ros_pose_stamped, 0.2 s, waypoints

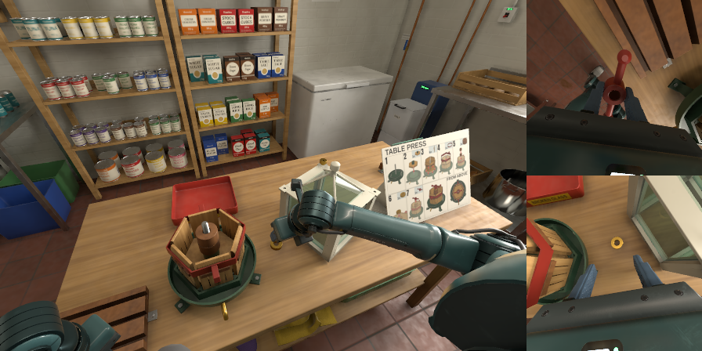R 447 -218 158, 47 1 -88, 3 -100 0, 66. L 307 216 107, 1 0 -100, 67 -74 0, 35. Base. Head -20 38. Camera 111 -29 649, 74 -27 -61, -34 -94 0
right_pose: {position: {x: 0.4468, y: -0.2182, z: 0.1580}, orientation: {x: -0.971, y: -0.014, z: -0.241, w: 0.003}}
right_gripper: {position: 0.0658}
left_pose: {position: {x: 0.3066, y: 0.2157, z: 0.1071}, orientation: {x: 0.933, y: 0.361, z: 0.004, w: 0.001}}
left_gripper: {position: 0.0355}
base: {forward: 0.0000, left: 0.0000, turn_left: 0.000}
head: {pan: -0.348, tilt: 0.662}

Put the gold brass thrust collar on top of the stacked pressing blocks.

right_pose: {position: {x: 0.4710, y: -0.2243, z: 0.1110}, orientation: {x: -0.971, y: 0.027, z: -0.239, w: -0.011}}
left_pose: {position: {x: 0.3067, y: 0.2158, z: 0.1082}, orientation: {x: 0.933, y: 0.361, z: 0.004, w: 0.001}}
left_gripper: {position: 0.0244}
